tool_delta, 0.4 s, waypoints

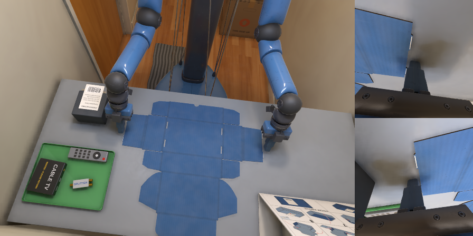R -190 879 343, -5 91 -41, 99 0 -11, 0. L 409 879 275, -4 91 -41, 99 -1 -11, 0. Base. Camera 896, 4 91 41, 100 -5 0

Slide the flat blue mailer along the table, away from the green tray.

R499508491499501500500 L501490491501501500501 B500500500
